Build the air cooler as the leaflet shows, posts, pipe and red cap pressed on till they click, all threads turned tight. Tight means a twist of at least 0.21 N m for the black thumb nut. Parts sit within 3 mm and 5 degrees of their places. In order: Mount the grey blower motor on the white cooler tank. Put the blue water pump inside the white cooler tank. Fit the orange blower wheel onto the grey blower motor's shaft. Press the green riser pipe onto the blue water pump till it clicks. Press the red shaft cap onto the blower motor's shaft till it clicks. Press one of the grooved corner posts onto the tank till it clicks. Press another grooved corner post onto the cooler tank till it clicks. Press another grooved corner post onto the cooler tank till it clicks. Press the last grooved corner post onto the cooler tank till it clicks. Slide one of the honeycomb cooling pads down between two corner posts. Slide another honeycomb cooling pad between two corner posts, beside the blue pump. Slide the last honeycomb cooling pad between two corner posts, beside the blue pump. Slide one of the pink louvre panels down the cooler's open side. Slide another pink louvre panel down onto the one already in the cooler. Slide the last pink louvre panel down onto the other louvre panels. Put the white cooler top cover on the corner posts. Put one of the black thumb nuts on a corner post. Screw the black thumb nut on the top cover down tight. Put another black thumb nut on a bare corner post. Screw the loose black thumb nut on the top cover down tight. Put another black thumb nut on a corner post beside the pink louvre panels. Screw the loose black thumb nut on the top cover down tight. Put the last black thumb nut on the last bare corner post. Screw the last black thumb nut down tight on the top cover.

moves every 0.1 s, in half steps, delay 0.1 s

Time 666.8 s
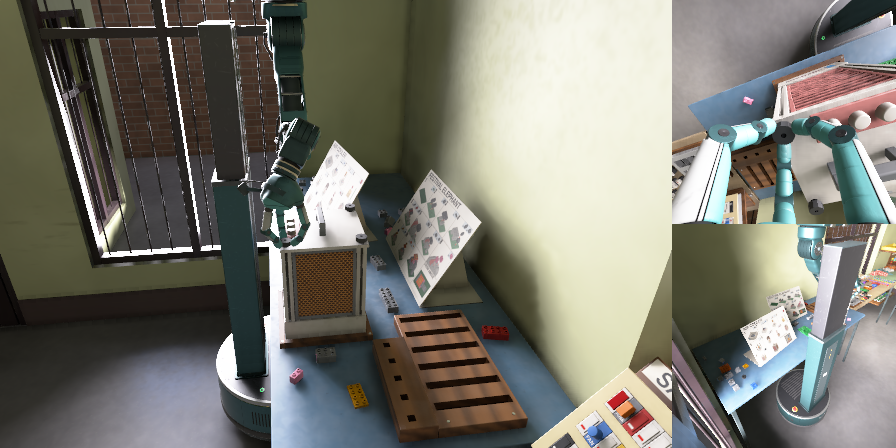C526 R470626485500600501579499562022t500480652i516509651m483510652e473586558

R500498500498596501500t500511495i487493493m514492492
R500498500500596500500i486492493m515491492
R500498500500596500500
R498498501500590500500t500509496i489494494m512493494
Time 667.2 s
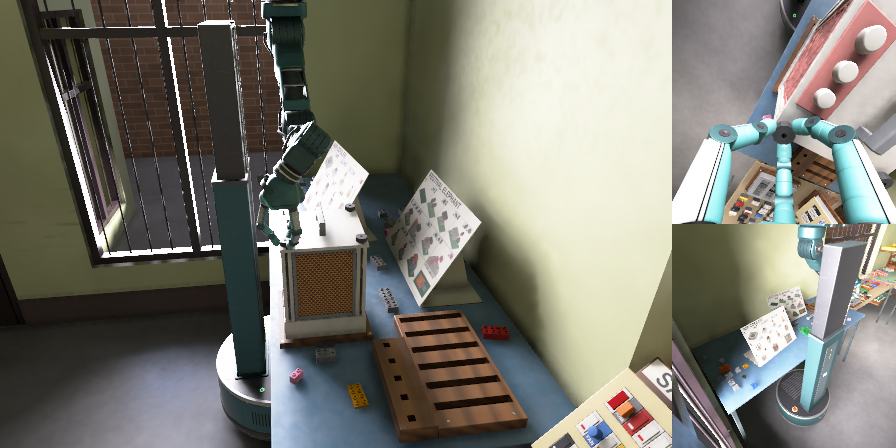C526 R470626485500600500600500498022t500481652i516509651m483510651e475575549

R498496501500558500500t500507497i491495496m509495496
hold
R498498501500504500500
Rm510494495
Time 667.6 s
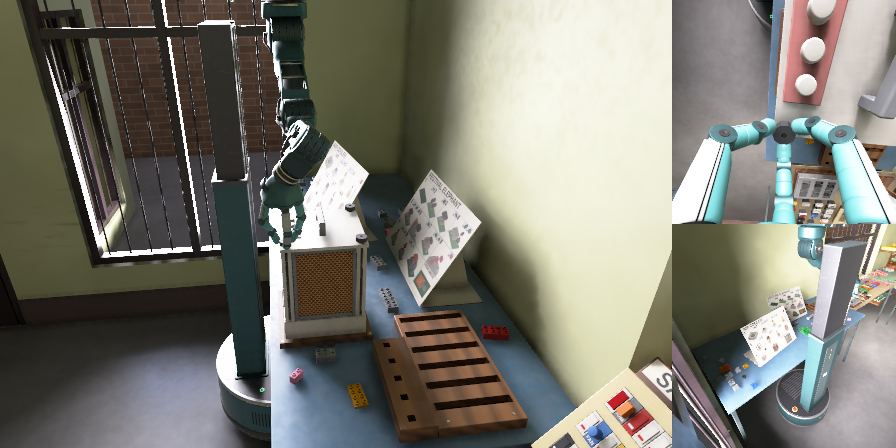C526 R470626485500600500596500472022t500481652i517510651m483510652e475569545

hold
Rt500505498i493496497m508496497
R498498501500498500500t500502499i498499499m503499499
Rt500499500i501500500m499500500
R500498500500496500500t500499500m499501500
